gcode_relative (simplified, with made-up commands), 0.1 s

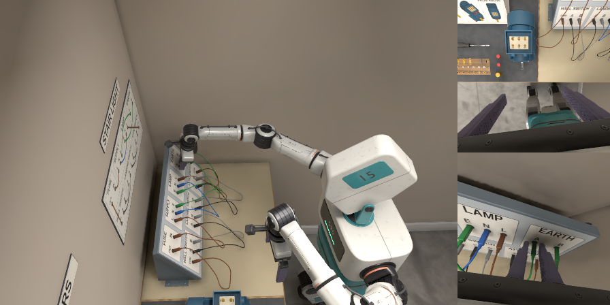R 633 -539 1023, 24 -18 -95, -4 -98 18, 24. L 365 74 1229, 0 0 -100, 0 -100 0, 128. Base. Camera 580 608 2427, -9 -64 -76, -99 17 -2

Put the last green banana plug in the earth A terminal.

T1 G91 G1 X-2.2 Y1.4 Z7.6
